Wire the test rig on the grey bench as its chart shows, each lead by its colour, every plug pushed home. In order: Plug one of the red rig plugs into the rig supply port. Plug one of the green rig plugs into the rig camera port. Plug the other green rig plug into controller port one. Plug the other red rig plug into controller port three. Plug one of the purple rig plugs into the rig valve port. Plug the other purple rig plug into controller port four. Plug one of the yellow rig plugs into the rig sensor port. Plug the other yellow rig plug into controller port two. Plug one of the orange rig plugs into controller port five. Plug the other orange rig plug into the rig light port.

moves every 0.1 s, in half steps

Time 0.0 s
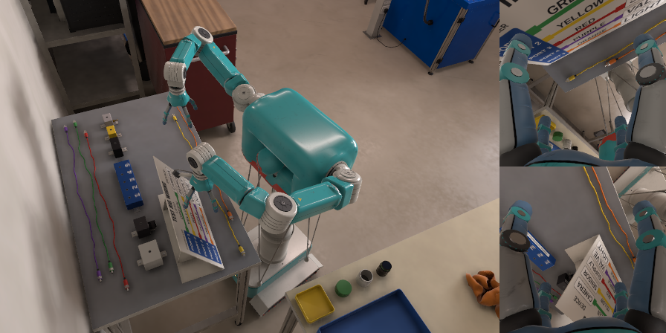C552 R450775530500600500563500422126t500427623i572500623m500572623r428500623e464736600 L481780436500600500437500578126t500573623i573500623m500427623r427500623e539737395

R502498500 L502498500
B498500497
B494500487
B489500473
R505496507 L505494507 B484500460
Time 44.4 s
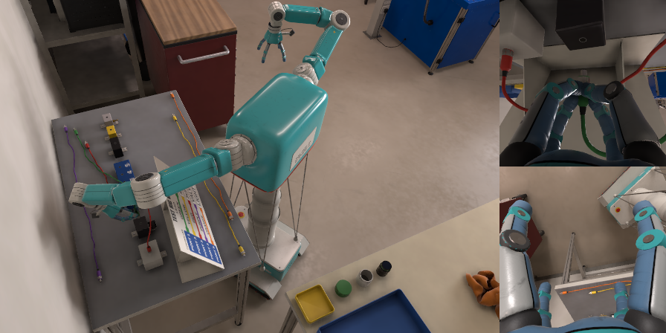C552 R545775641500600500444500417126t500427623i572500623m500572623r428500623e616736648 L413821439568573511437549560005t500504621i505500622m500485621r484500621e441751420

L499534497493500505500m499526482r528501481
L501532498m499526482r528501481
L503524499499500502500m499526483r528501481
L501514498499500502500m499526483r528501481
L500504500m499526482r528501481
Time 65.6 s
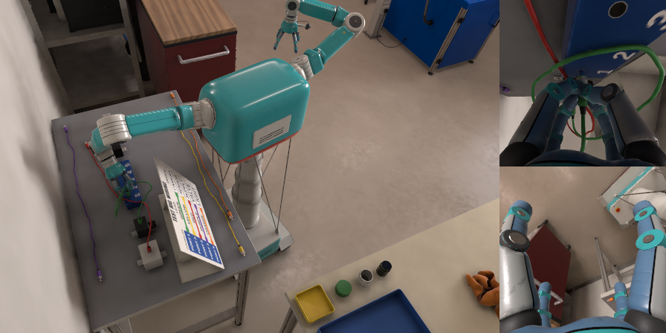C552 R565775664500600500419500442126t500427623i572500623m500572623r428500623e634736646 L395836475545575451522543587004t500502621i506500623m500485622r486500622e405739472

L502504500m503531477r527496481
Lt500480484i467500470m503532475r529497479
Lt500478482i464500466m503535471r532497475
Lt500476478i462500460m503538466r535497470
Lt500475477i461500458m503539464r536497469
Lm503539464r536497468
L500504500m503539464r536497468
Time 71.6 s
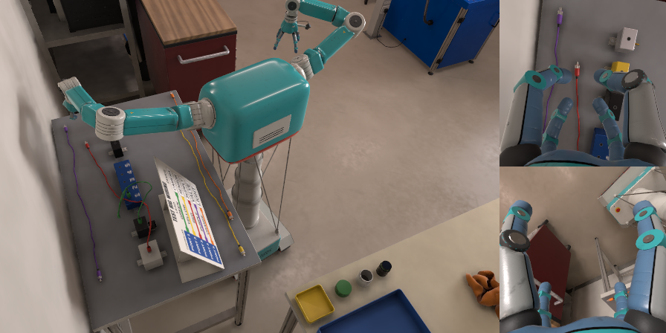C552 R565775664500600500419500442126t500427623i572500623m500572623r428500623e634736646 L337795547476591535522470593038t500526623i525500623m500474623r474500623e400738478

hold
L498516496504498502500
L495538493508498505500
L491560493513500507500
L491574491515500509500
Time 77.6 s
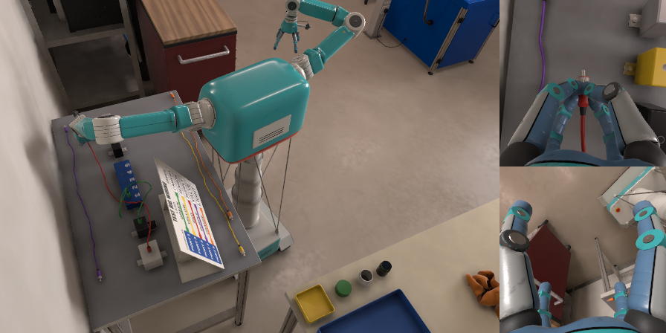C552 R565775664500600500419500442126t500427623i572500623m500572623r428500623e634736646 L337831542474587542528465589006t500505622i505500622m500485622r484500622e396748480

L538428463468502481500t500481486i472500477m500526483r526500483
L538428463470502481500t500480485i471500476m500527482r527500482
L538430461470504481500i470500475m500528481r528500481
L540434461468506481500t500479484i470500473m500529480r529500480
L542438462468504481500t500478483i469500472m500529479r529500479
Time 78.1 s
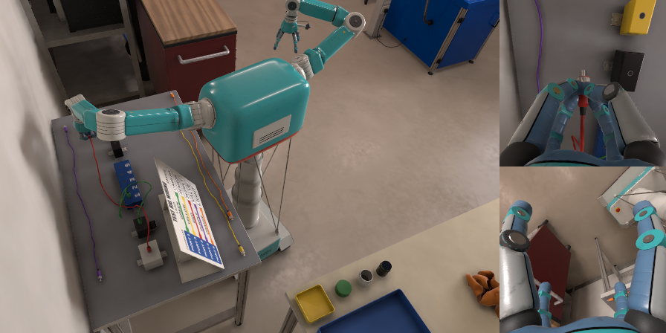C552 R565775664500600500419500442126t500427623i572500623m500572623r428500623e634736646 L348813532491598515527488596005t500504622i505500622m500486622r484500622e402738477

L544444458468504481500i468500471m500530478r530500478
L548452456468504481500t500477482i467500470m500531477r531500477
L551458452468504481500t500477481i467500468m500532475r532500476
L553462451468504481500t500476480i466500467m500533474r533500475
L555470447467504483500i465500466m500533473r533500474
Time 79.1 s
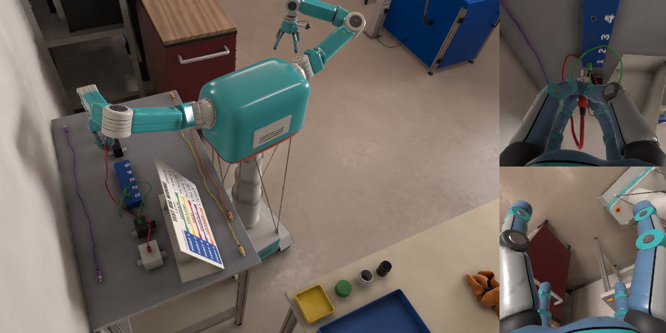C552 R565775664500600500419500442126t500427623i572500623m500572623r428500623e634736646 L378799503521588457536534587005t500504621i505500622m500486622r485500621e409729473

L551538450469502483500t500481485i470500474m500528480r527500481
L542564460471502485500
L528586475475504488500
L515594487481502490500
L507580495488500495500
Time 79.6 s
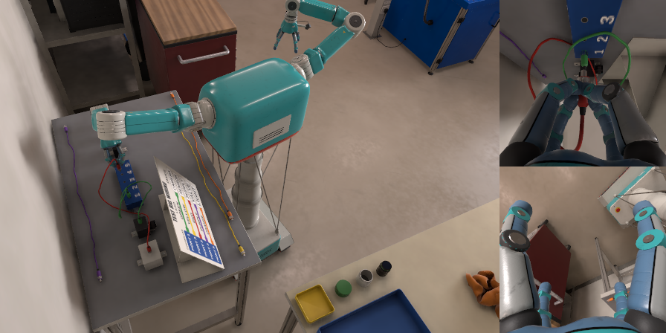C552 R565775664500600500419500442126t500427623i572500623m500572623r428500623e634736646 L386819495530573438542548577005t500504621i505500622m500486622r484500621e402738476

L502558498494500497500
L502528500
L502508500
hold
hold
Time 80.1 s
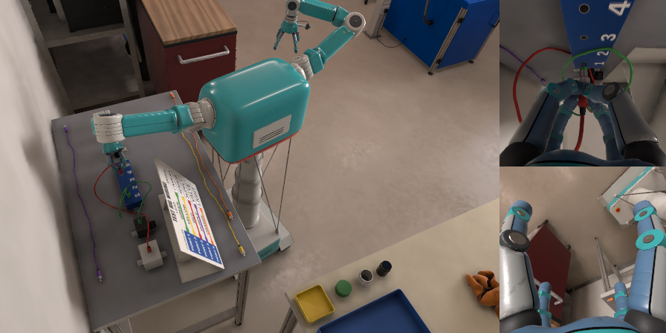C552 R565775664500600500419500442126t500427623i572500623m500572623r428500623e634736646 L386824495530572437543549576005t500504621i505500622m500486622r484500621e399743478

L500514502502500504500
L500532504503500508500
L502538504503500506500
L502532500504500504500
L502520498
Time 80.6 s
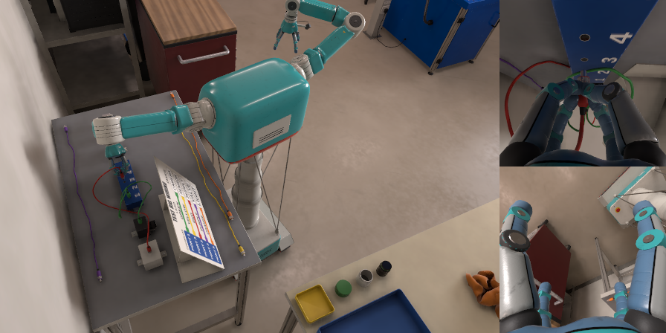C552 R565775664500600500419500442126t500427623i572500623m500572623r428500623e634736646 L386832495526575439541549577005t500504621i505500622m500486622r484500621e397747478

L500510500
L500504500
hold
hold
hold
hold
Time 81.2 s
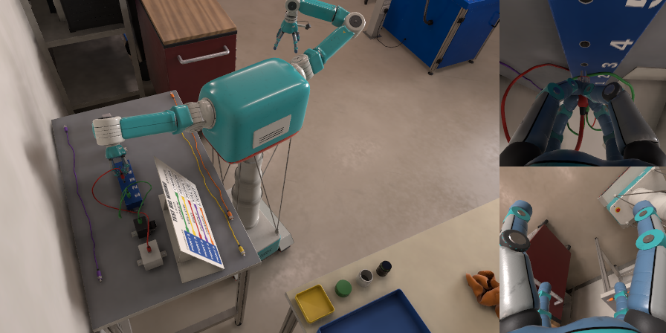C552 R565775664500600500419500442126t500427623i572500623m500572623r428500623e634736646 L386834496526575439540549577005t500504621i505500622m500486622r484500621e397747479

L500502502
L500506502
L500506502
L500506500
L500506500500500498500r527499481
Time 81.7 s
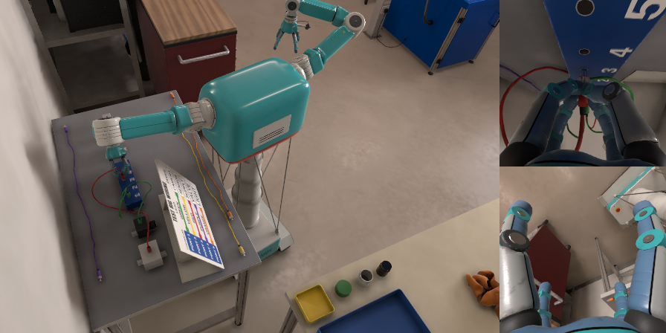C552 R565775664500600500419500442126t500427623i572500623m500572623r428500623e634736646 L386835496526575439541549577005t500504621i505500622m500486622r484500621e396749479

L502504500r527499481
L502504498r527499481
Lr527499481
L500502500t500479484i469500472m501529478r529499479
Lt500477481i466500467m501533474r532499475
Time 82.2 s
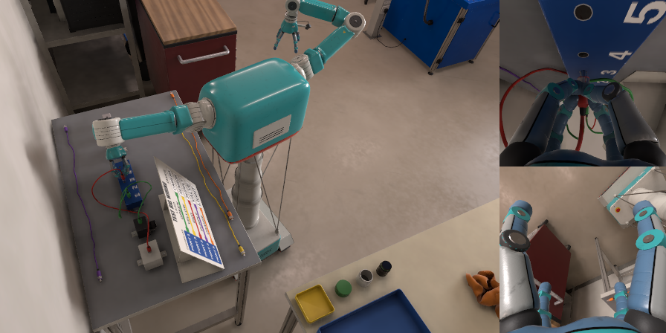C552 R565775664500600500419500442126t500427623i572500623m500572623r428500623e634736646 L386836496527574439541549577005t500503621i505500622m500486622r485500621e396750479

Lt500475478i463500462m501535470r535499471
L500502498t500474477i462500460m501537468r536499469
L500504498r536499469
L500506500r536499469
L500512500r536499469
L500516500500500502500r536499469
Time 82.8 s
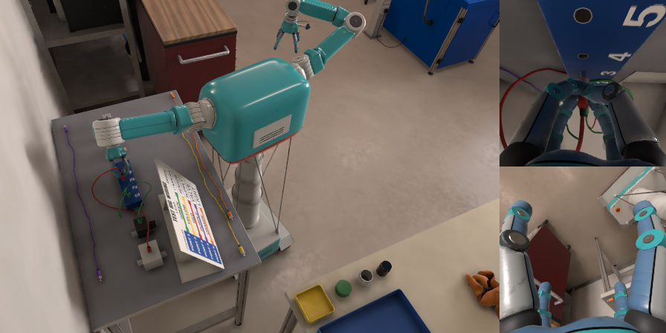C552 R565775664500600500419500442126t500427623i572500623m500572623r428500623e634736646 L386836496527574438541549577004t500503621i505500622m500485622r485500621e396750480

L500520498m500537467
L500524498
L500528496
hold
L500524496
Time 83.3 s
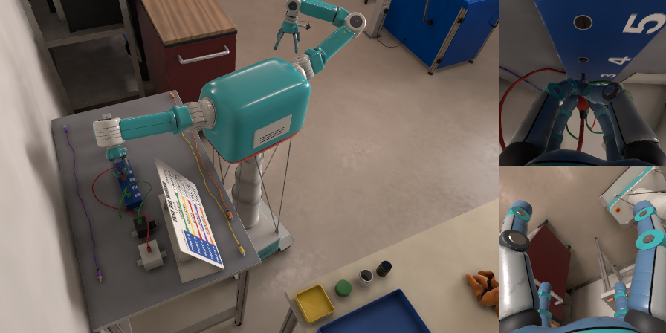C552 R565775665499600500419500442126t500427623i572500623m500572623r428500623e634736646 L386837497526573437541551576004t500502620i505500622m500485621r484500621e395752480

L500518496
L500514496
hold
hold
L500502498
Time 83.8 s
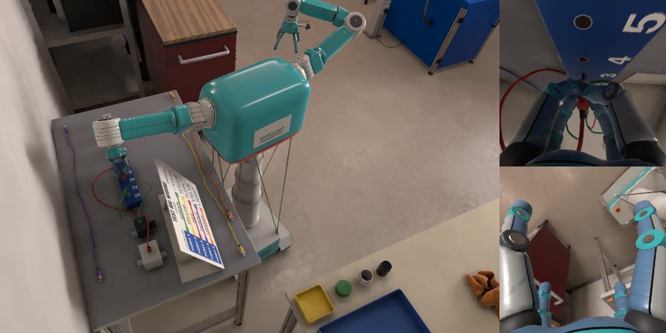C552 R565775664500600500419500442126t500427623i572500623m500572623r428500623e634736646 L386837497526574438541550576004t500502620i505500622m500485622r485500621e395752480

L500494498
L503492494
L503494492
L503498494t500479483i467500468m500532475r531500476
L500502498t500482486i470500474m500528480r527500481
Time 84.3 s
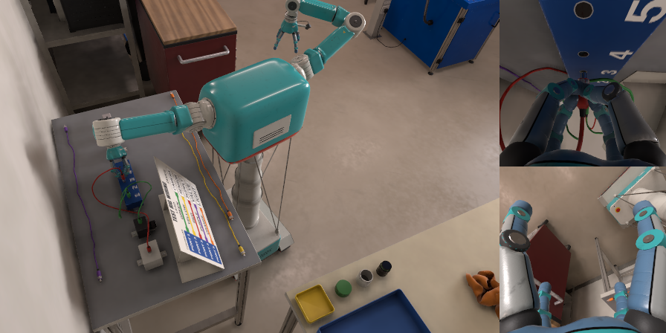C552 R565775664500600500419500442126t500427623i572500623m500572623r428500623e634736646 L386836496526574438541549577004t500503620i505500622m500486622r485500621e396750479

L500506500
L500506500
L500506500t500481485i468500472m500530478r529500479
L500506500t500478482i465500467m500533474r532500475
Lt500476480i463500462m500536470r535500471
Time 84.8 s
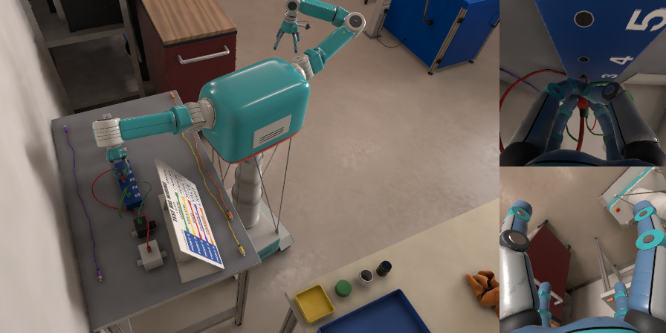C552 R565775664500600500419500442126t500427623i572500623m500572623r428500623e634736646 L386837496526574438541550577004t500503620i505500623m500485622r485500621e396751480

Lt500475478i462500459m500537467r536500469
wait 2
L500506500
L500510500
L500514500
L500518498
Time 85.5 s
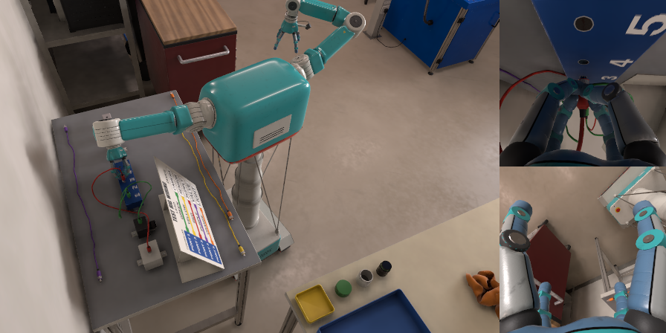C552 R565775664500600500419500442126t500427623i572500623m500572623r428500623e634736646 L386838496526574438540550576003t500502620i505500622m500485622r485500621e395752480

L500520498
L500522498
hold
hold
L500514498
L500510498
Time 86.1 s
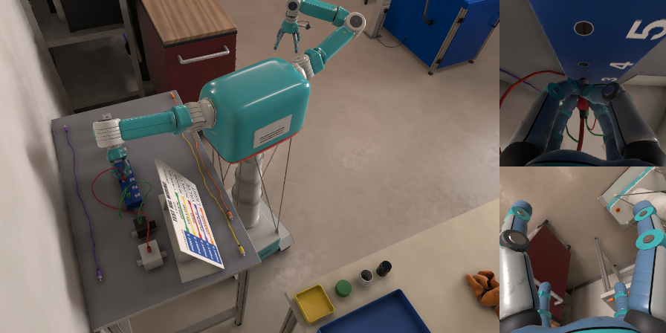C552 R565775664499600500419500442126t500427623i572500623m500572623r428500623e634736646 L386838496526573437541551576003t500502620i505500622m500485622r484500621e395752480

hold
hold
L500506496
L502504496
L502504496
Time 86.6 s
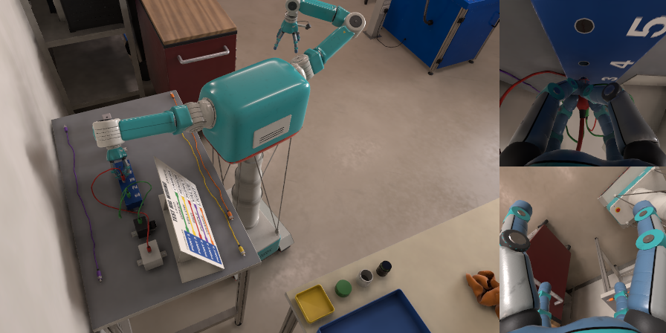C552 R565775664500600500419500442126t500427623i572500623m500572623r428500623e634736646 L386838496526574438541550577003t500502620i505500622m500485622r485500621e395752480

hold
L502510496
L502516496
L502522496502500500500
L502526496
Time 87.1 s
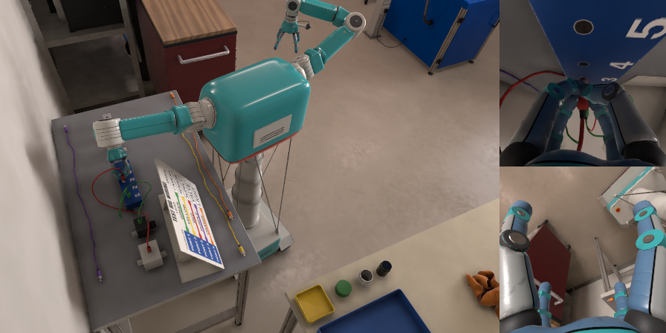C552 R565775665499600500419500442126t500427623i572500623m500572623r428500623e634736646 L386839496526574438540550576003t500502620i505500622m500485622r485500621e395752480

L500528496
L500524498
L500524498
hold
L500514498
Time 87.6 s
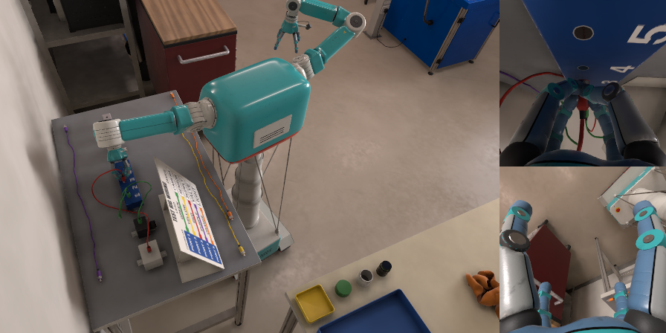C552 R565775665499600500419500442126t500427623i572500623m500572623r428500623e634736646 L386839496526573437540551576004t500502620i505500622m500485622r485500621e395753480

L500506498
L500504498
hold
hold
L502502500500500500500t500486490i477500483m500522486r521500487
L502500500498500500500t500501500i499500500m500501500r501500500
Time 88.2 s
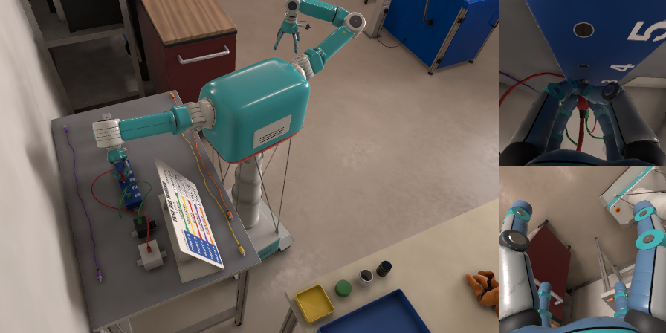C552 R565775664500600500419500442126t500427623i572500623m500572623r428500623e634736646 L386839496526574438540550577004t500502620i506500623m500485622r485500621e395752480

L502500500t500502500i501500500m500499500r499500500
Lt500503500i502500499m500498500r498500500
Lt500502500i502500499m500497500r497500500
L500496502t500511500i510500499m500493500r492500500
L495482512t500517502i516500500m500485501r484500501
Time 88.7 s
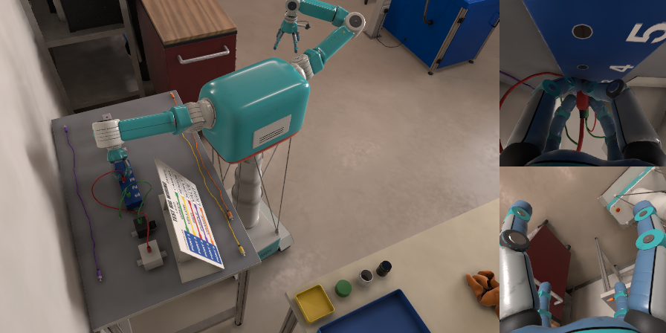C552 R565775664500600500419500442126t500427623i572500623m500572623r428500623e634736646 L386839496526574438540550576015t500509621i511500623m500480622r480500622e395752480

L490464523t500516501m500485500r487500501
L487442529500500498500t500510501m500493500r494500501
L488422525502500498500m500501500r502500500
L487412513508500501500m500506500r505500500
L486408497514500505500t500501500r505500500
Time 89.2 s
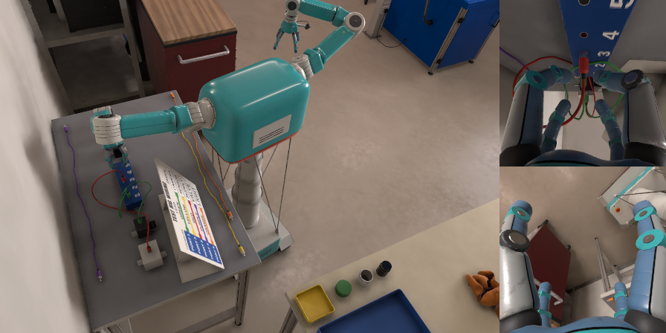C552 R565775664500600500419500442126t500427623i572500623m500572623r428500623e634736646 L383823502526575440541548578041t500525623i525500623m500471623r471500623e397745479

L479410484517500508500
L470414477519500508500
L460422472521500508500
L455428470519502508500
L461444470516502505500
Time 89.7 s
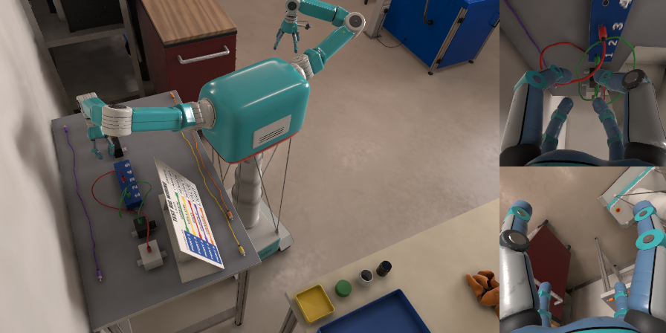C552 R565775664500600500419500442126t500427623i572500623m500572623r428500623e634736646 L374802497520587454538536585038t500525623i525500623m500474623r474500623e410728473

L468462477512500503500
L481482486
L494494495
L500498500500500500500
L502498500
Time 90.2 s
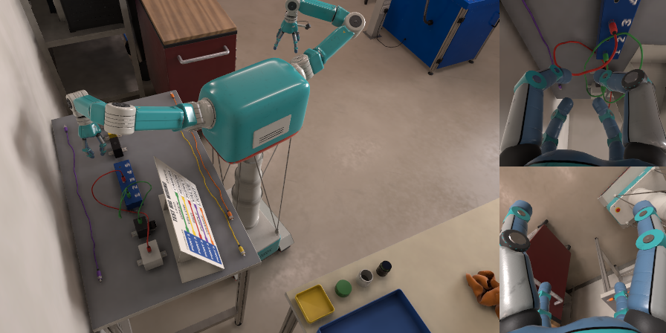C552 R565775664500600500419500442126t500427623i572500623m500572623r428500623e634736646 L370797494519589459538532587038t500525623i525500623m500474623r474500623e412726472

B501500499
B509500492
B524500479
L495500508 B538499464
L493500514 B547499455
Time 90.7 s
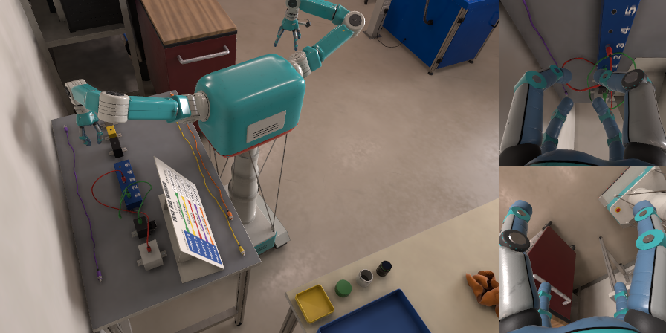C552 R566775672500600500415500447126t500427623i572500623m500572623r428500623e633736649 L361797514516589458543532584038t500525623i525500623m500474623r474500623e404725486

R500500504 B548500453
L500498496 B543499456
R504496494 B532498470
R502498500 L504496498 B516497489
R500498498 L503496492
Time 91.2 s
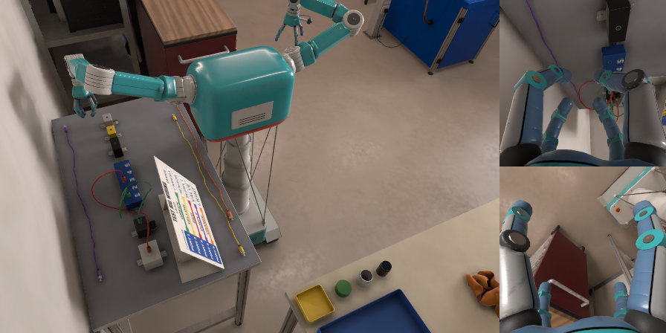C552 R569775681500600500410500457126t500427623i572500623m500572623r428500623e634735648 L347797547512589456553532579038t500525623i526500623m500474623r474500623e385726517

R503494488
hold
hold
hold
hold
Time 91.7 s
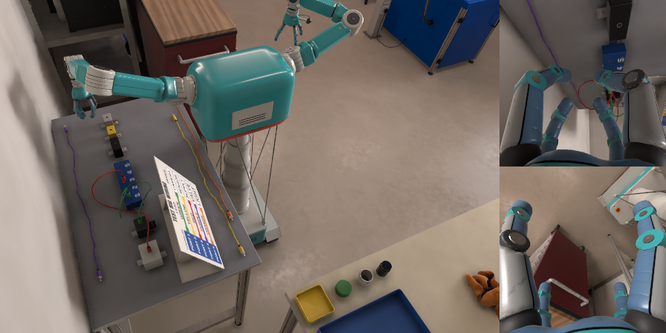C552 R568775681500600500410500457126t500427623i572500623m500572623r428500623e633736650 L347797545512589456552532579038t500525623i526500623m500474623r474500623e385725516

hold
hold
hold
L487502507508498501500 B500500500
L473508512516496505500
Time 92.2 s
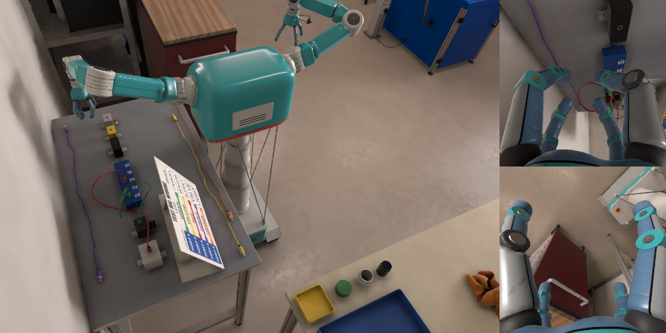C552 R568775680500600500410500457126t500427623i572500623m500572623r428500623e633736650 L346797546511591460551529581038t500525623i526500623m500474623r474500623e386726516

L458514521525494508500
L448518528531494510500
L444520529533494509500
L444520527535494511500
L444520527535492513500
